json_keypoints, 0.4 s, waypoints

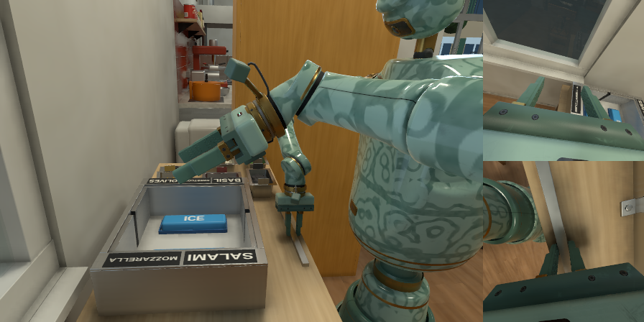R 293 -86 19, -3 17 -98, 98 17 0, 21. L 509 320 383, 85 17 -50, 20 -98 1, 72. Base. Camera 388 729 541, 9 -94 -34, -99 -10 2
{"right": {"points": [296.9, -106.2, 136.7, 273.3, -89.0, 18.6, 313.4, -82.0, 18.6]}, "left": {"points": [407.2, 300.4, 443.8, 518.0, 275.3, 383.9, 500.0, 365.2, 383.0]}, "base": [0.0, 0.0, 0.000]}

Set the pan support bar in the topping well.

{"right": {"points": [297.2, -107.7, 150.9, 268.3, -91.4, 32.8, 319.0, -82.5, 32.8]}, "left": {"points": [407.0, 300.5, 443.8, 517.8, 275.4, 384.0, 499.8, 365.3, 383.1]}}
